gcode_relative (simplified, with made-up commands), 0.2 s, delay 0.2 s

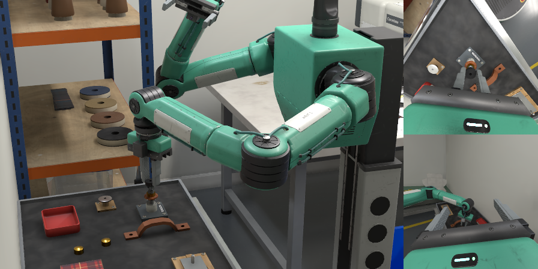R 449 -32 476, 53 84 -11, 81 -46 36, 110. L 591 186 102, 0 -1 -100, -63 77 -1, 25. Camera 791 1690 817, -20 -91 -37, -98 22 -1

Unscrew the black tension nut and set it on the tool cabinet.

T1 G91 G1 X0.1 Y-0.3 Z0.0
T2 G91 G1 X0.1 Y0.0 Z0.0 A0.1 B-0.1 C23.8 S13.2
